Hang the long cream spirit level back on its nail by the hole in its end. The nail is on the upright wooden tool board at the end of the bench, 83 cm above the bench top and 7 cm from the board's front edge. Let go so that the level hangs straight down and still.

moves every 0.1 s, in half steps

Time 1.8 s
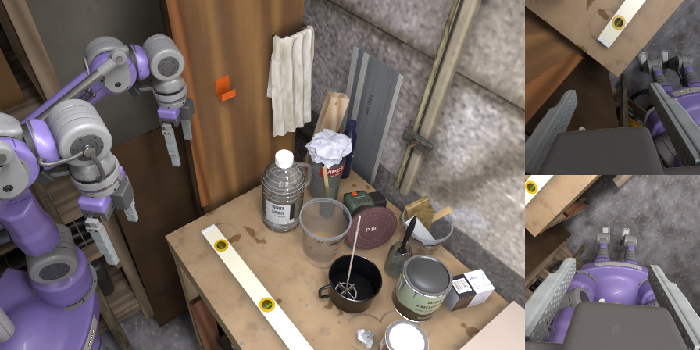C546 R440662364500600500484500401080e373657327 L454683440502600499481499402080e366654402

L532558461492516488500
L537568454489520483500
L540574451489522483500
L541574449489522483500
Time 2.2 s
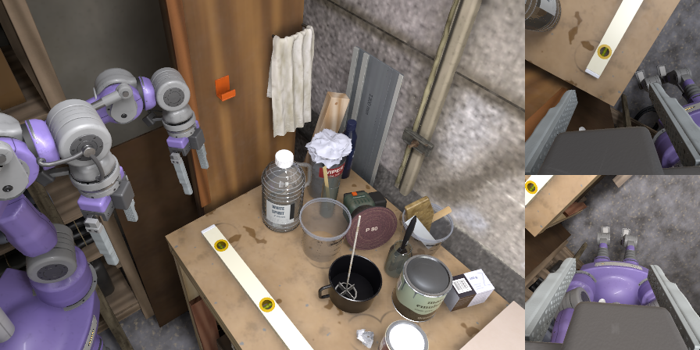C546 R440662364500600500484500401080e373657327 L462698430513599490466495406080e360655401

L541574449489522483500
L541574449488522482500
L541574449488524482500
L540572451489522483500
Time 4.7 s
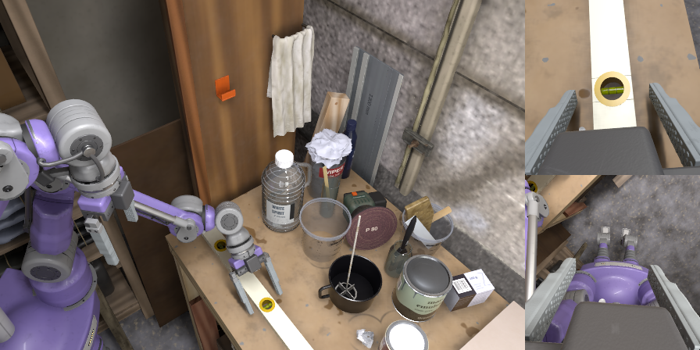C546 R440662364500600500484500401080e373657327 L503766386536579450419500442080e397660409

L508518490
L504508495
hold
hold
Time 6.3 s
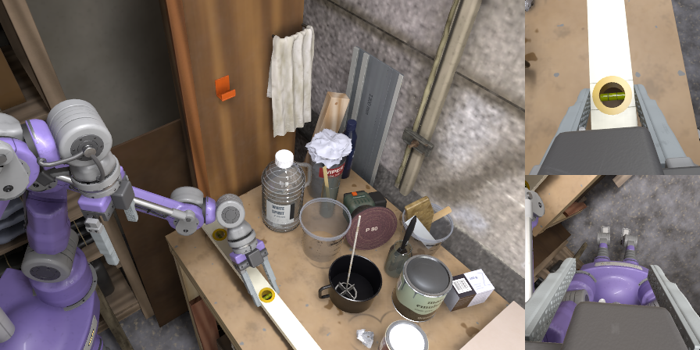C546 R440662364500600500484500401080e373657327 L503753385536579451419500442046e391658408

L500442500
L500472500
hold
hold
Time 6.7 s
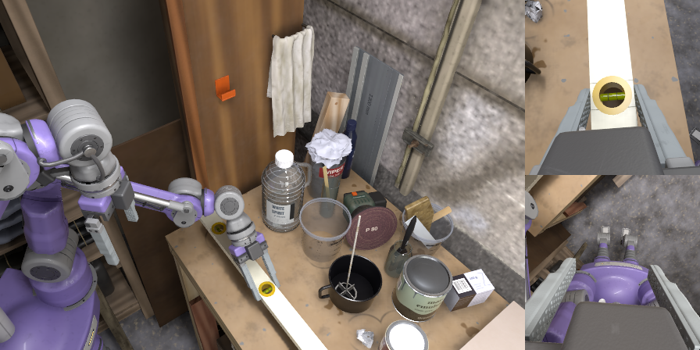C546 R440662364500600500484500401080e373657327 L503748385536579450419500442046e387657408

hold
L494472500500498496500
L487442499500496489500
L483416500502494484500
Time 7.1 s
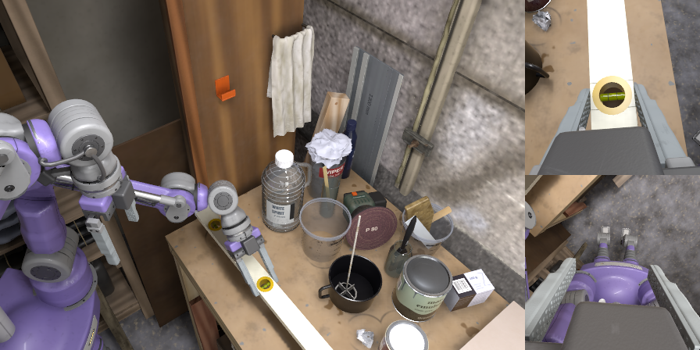C546 R440662364500600500484500401080e373657327 L502740385541577451420505440046e382656407

L481400499501494481500
L486392497501494481500
L493392497503492482500
L494392498503490482500
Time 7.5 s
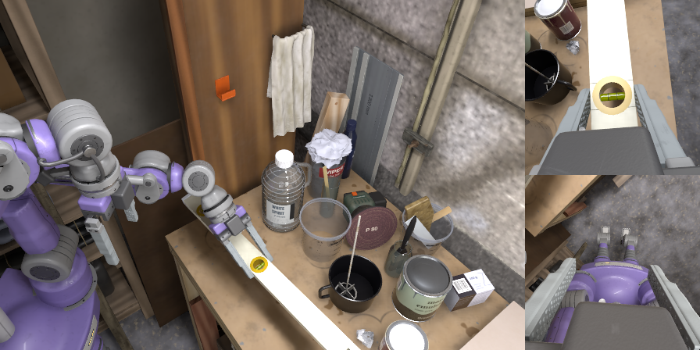C546 R440662364500600500484500401080e373657327 L500719384553572455425515436046e365654406

L496392500503488482500
L495390507504486484500
L498392512505486487500
L499394519506482485500
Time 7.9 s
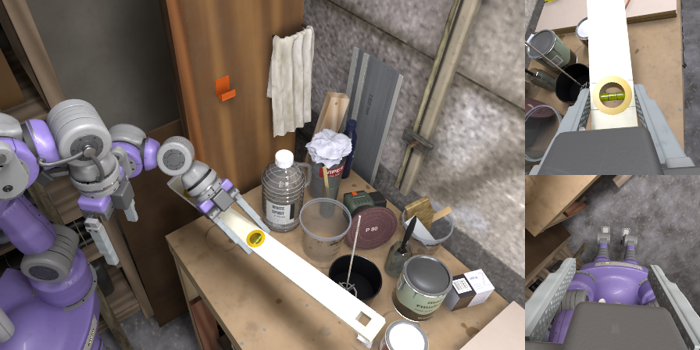C546 R440662364500600500484500401080e373657327 L499693386566567466435527429046e354655406

L501394526506478485500
L499396536508476486500
L501402548508472486500
L504414557508470486500
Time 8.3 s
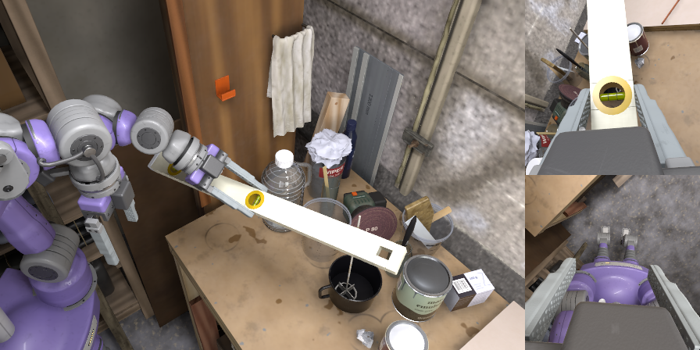C546 R440662364500600500484500401080e373657327 L499673394576562482452536420046e351656407

L508424563508468486500
L511436566508468484500
L514448570511470483500
L518458571511470483500
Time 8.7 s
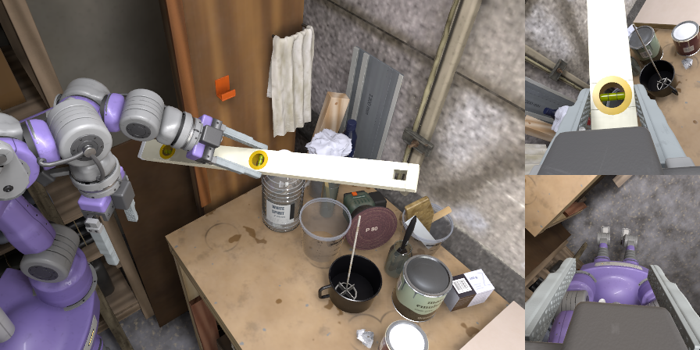C546 R440662364500600500484500401080e373657327 L501659409584553506477546414046e351655407

L519466574508468484500
L520476576510468485500
L522484577513470484500
L520492576514470482500
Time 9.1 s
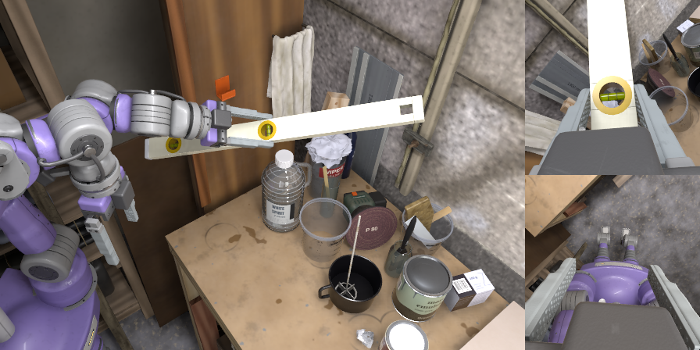C546 R440662364500600500484500401080e373657327 L506652427586539533507554416046e354655407

L516496575514470482500
L513494572515472482500
L511494566515472482500
L506494562516472481500
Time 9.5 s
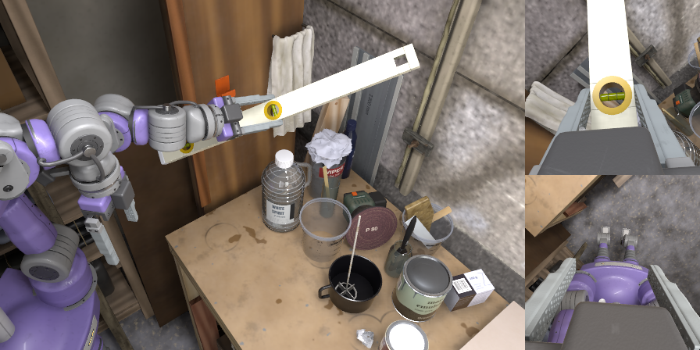C546 R440662364500600500484500401080e373657327 L508651442581523554532559426046e356655406

L504492557517474479500
L498488549519474479500
L494484543518474481500
L492482538517476479500
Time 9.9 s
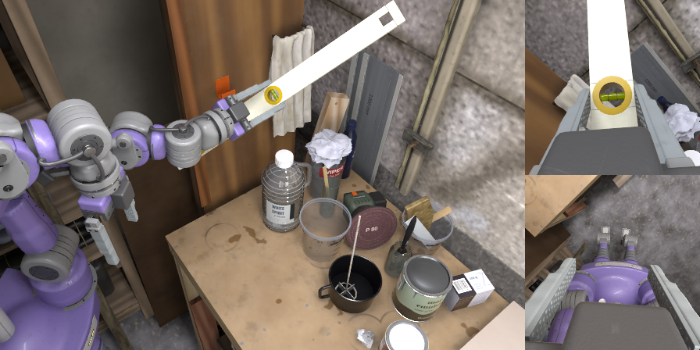C546 R440662365500600500484500401080e373657327 L508648451573504569553561441046e360654406

L490480532519478479500
L485480527519478479500
L481480521519476479500
L476480517519476479500
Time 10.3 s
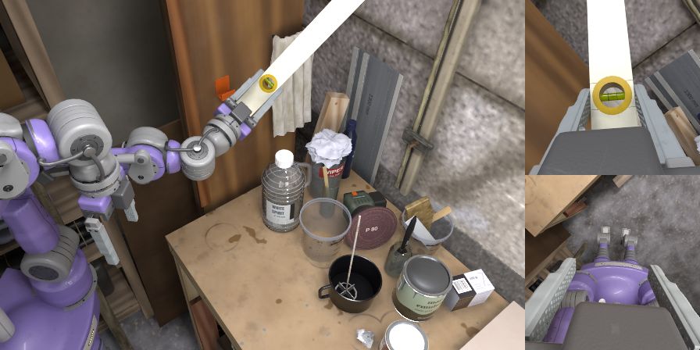C546 R440662365500600500484500401080e373657327 L505644458556480580574556463046e365654407

L473478513518476481500
L470480510516476481500
L467482507516474481500
L464484503515472482500
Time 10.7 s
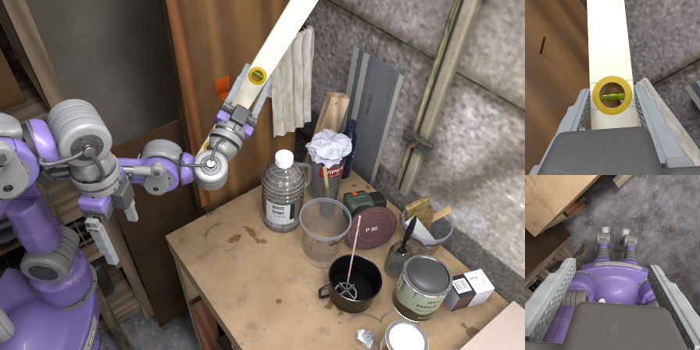C546 R440662365500600500484500401080e373657327 L498640460535462586587547485046e371654407

L463486501515472484500
L461488500514470486500
L459490501514468486500
L460492499512468485500
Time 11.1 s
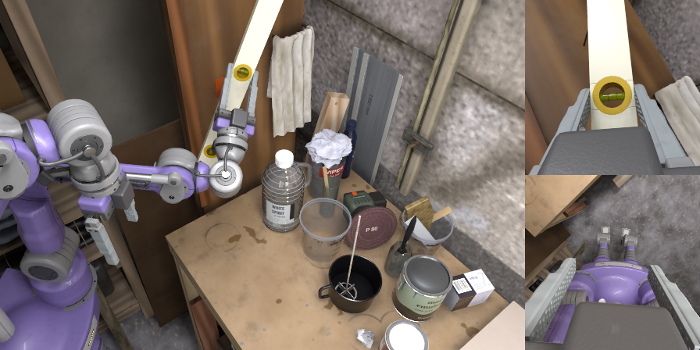C546 R440662364500600500484500401080e373657327 L489637460510451586593537510046e378655407

L460492499511468487500
L460492499511468487500
L459492501511468487500
L463492501511470489500
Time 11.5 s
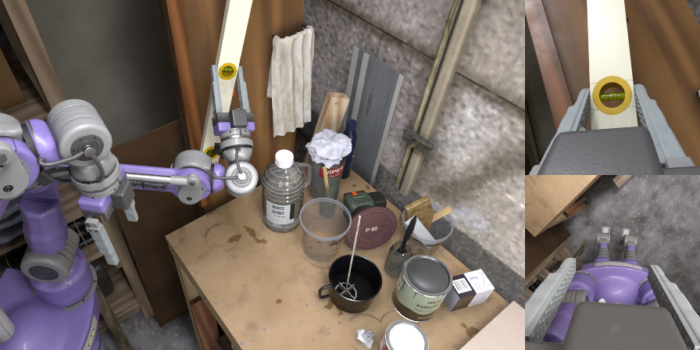C546 R440662364500600500484500401080e373657327 L480636459484444581590525535046e386657407

L470492501508474490500
L476494501508480490500
L480494501507486494500
L489496502503492497500
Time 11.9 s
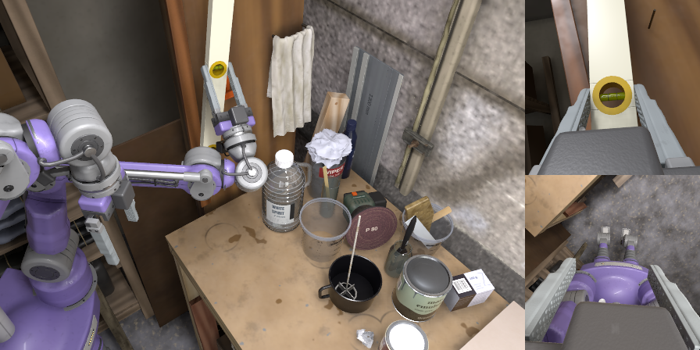C546 R440662365500600500484500401080e373657327 L475635460470442575586518548046e391658407

hold
L500496500502500501500
hold
L498498499
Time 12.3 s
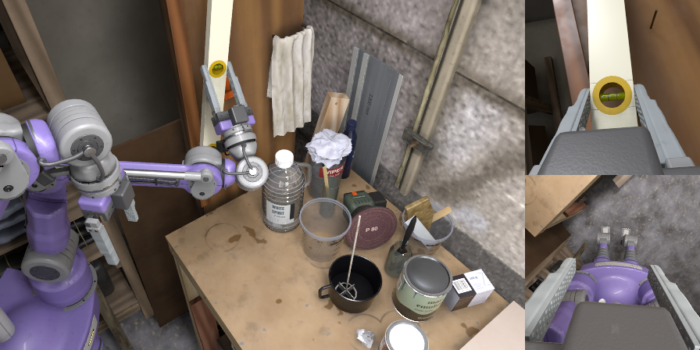C546 R440662364500600500484500401080e373657327 L475635460469441575585517549046e391658408

hold
hold
hold
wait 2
L499492504504500495500
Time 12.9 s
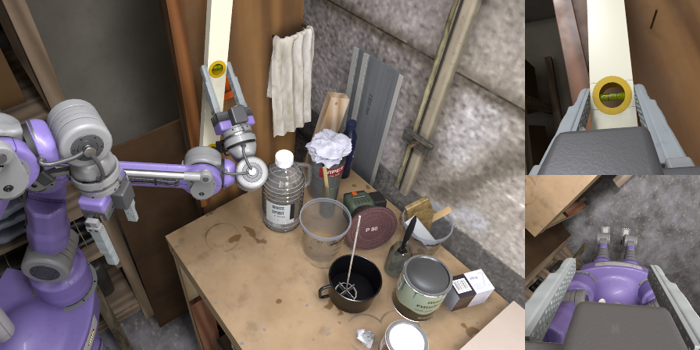C546 R440662364500600500484500401080e373657327 L475635460469441575586517549046e391658408

L499488508508498490500
L501486509511498489500
L503486510511498489500
L500486511508498490500
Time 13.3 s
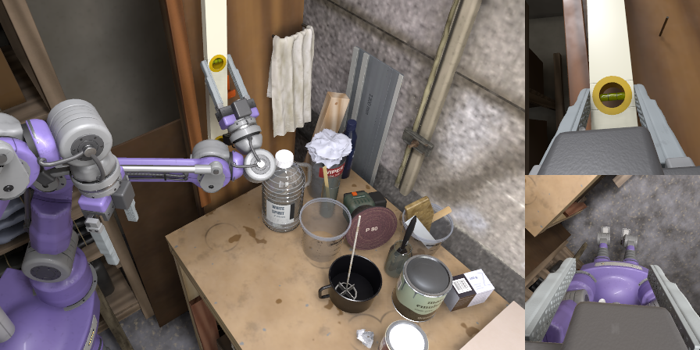C546 R440662365500600500484500401080e373657327 L475633461463439570586506551046e395659409

L498486510507498492500
L497490507505500493500
L497494507503500497500
L495496509503498499500
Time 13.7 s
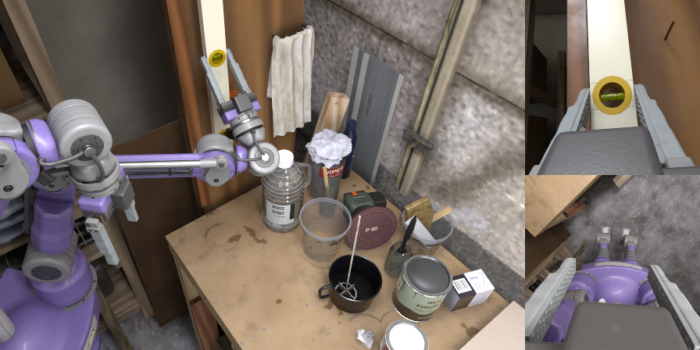C546 R440662364500600500484500401080e373657327 L475631464459438567585500552046e397660409

L490496513500496500500
L487498516500496500500
L485498518500494500500
L484498519500494500500
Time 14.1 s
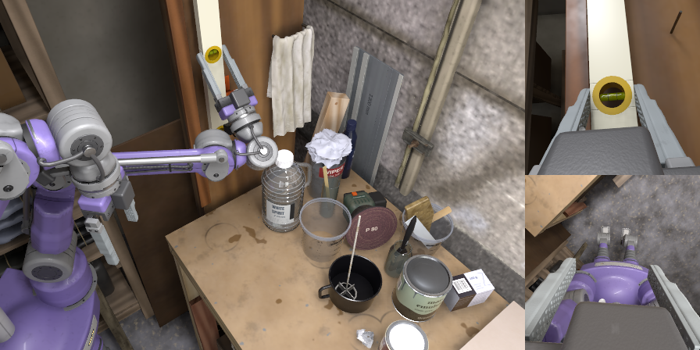C546 R440662364500600500484500401080e373657327 L472631467456439566583500555046e397660410

L484498519500494500500
L485500516500494500500
L489502513
L495506509502498501500
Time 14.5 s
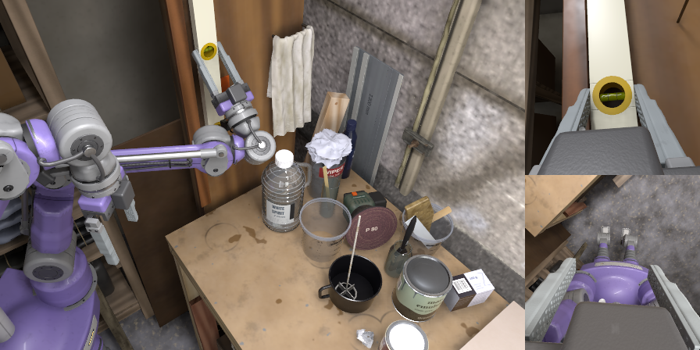C546 R440662365500600500484500401080e373657327 L469631471454439564581500558046e396660411

L499508504
L500508500
L500506500
hold
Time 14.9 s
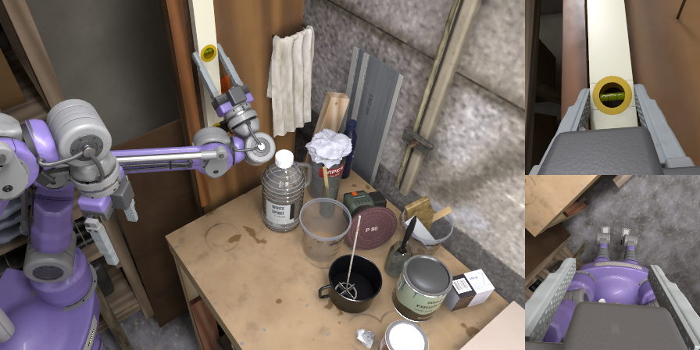C546 R440662364500600500484500401080e373657327 L469633471454438564581500558046e396660411

hold
hold
L503504499499500497510
L501504498499500497519
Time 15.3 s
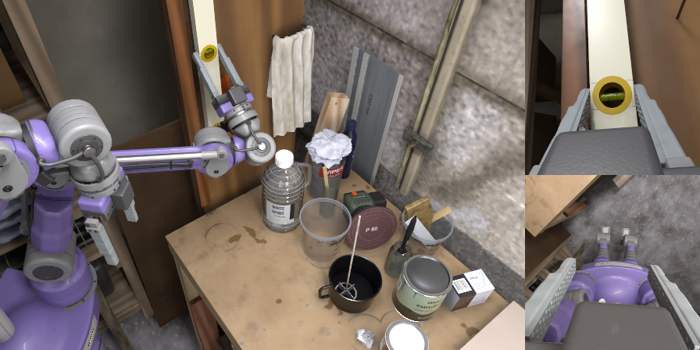C546 R440662364500600500484500401080e373657327 L469633471454438564581500558046e396660411

L500502500
L500500500500500500500
L500500500
L501500498
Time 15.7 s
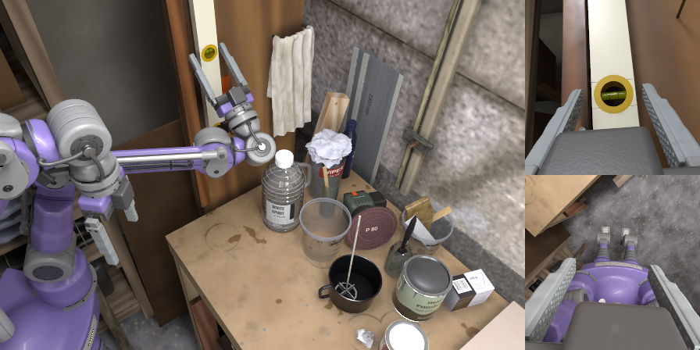C546 R440662364500600500484500401080e373657327 L469633471454439564581500558065e397660411

L509502488500502500500
L518506477500504500515
L531510458500512500500
L541514443500520500500
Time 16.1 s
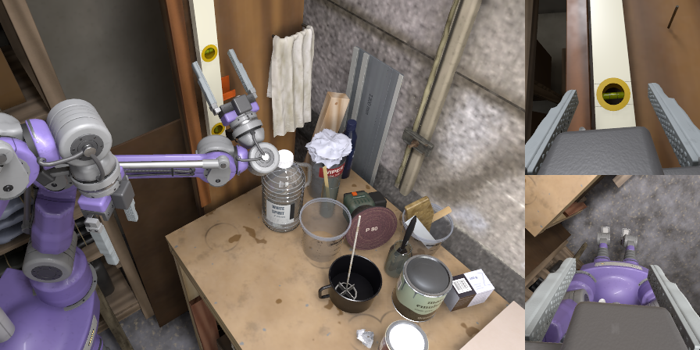C546 R440662365500600500484500401080e373657327 L474635464458439567585500553080e398660410

L543516427500524500500
L540518419500526500500
L533514427500522500500
L526510444500514500500
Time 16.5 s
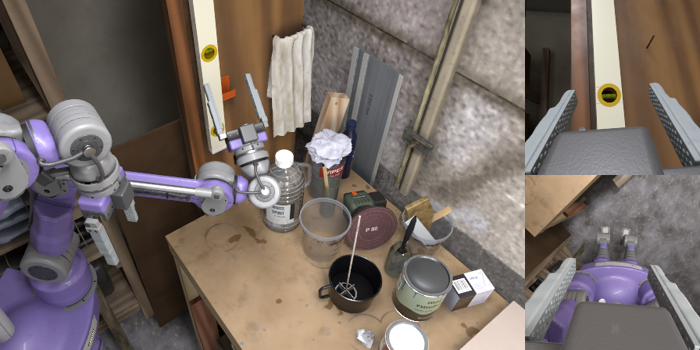C546 R440662364500600500484500401080e373657327 L482638448470439573593500538080e398661406

L515506472500508500500
L505502493
hold
hold
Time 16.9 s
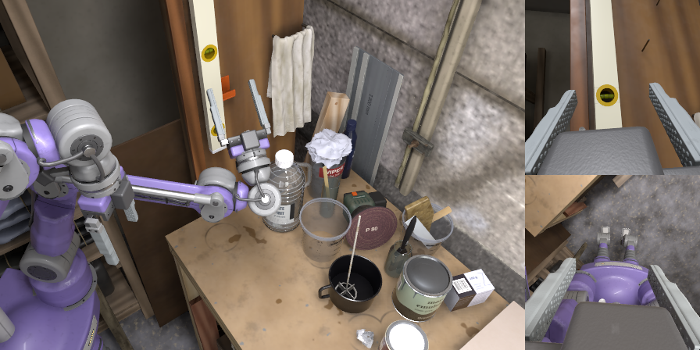C546 R440662364500600500484500401080e373657327 L484639446472439574594500535080e398661405

hold
hold
hold
L502500501
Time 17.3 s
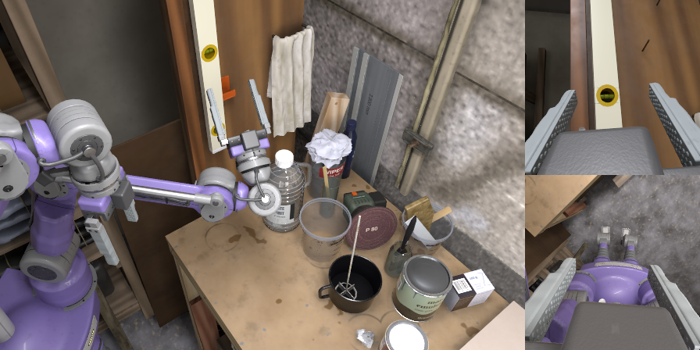C546 R440662364500600500484500401080e373657327 L484638446472439574594500535080e398661405

hold
hold
hold
hold
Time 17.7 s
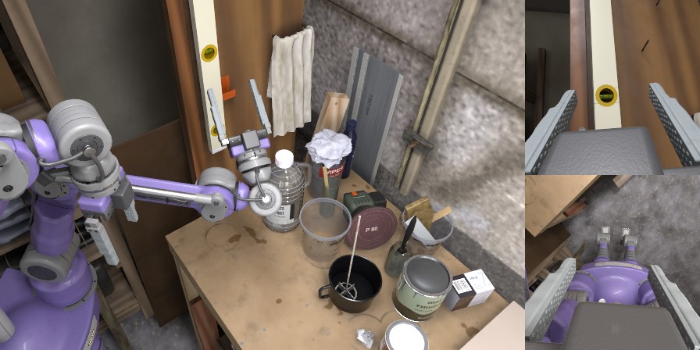C546 R440662364500600500484500401080e373657327 L484638446472439574594500535080e399661405

hold
hold
hold
hold
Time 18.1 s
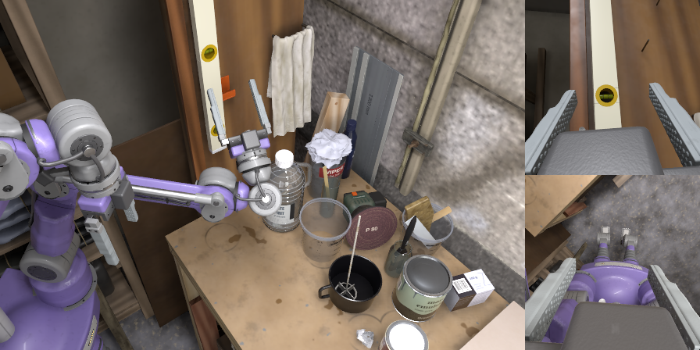C546 R440662364500600500484500401080e373657327 L484638446472439574594500535080e399661405

done
